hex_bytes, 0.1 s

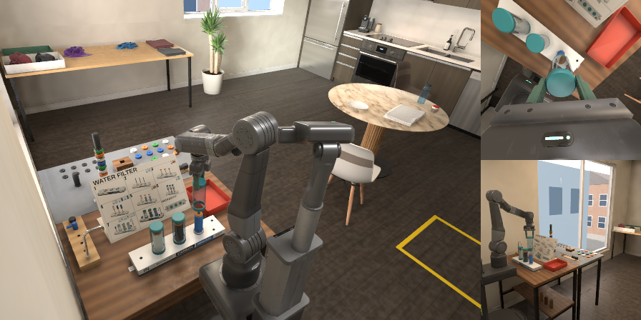R -108 810 1013, 0 100 0, 21 0 98, 57. Base. Camera 1141, 4 56 83, 100 -8 0

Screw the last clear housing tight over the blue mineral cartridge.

80480281180080080097A800800800
